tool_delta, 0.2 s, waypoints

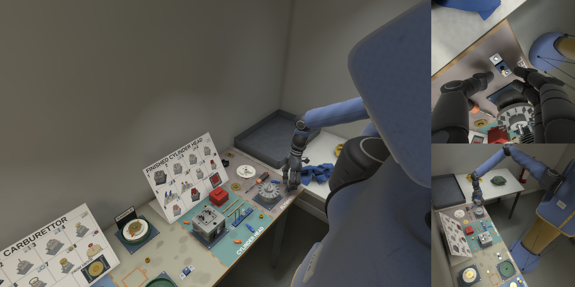R 353 998 991, -16 97 -21, 15 -18 -97, 38, tips 0 -30 177, 15 30 178, -15 30 178. Camera 1042, -2 59 81, 100 3 0

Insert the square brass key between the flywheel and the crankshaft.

R501498508500500500480t500509500i500489500m500489500
